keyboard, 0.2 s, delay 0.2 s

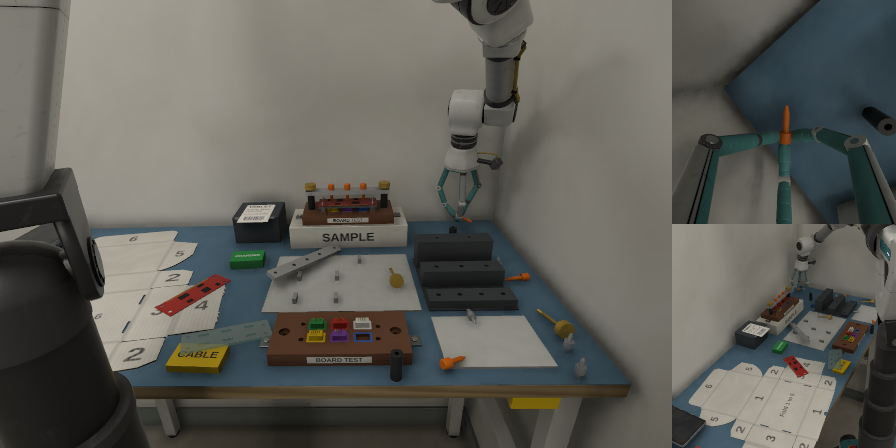R 310 401 937, 7 98 21, -92 14 -36, 9, tips 0 -12 199, 12 9 199, -6 4 197. Base. Camera 435, -2 41 91, 100 4 0

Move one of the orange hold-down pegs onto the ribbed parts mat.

> a33 r15 s27 q5 x9 index 0 -1 -1
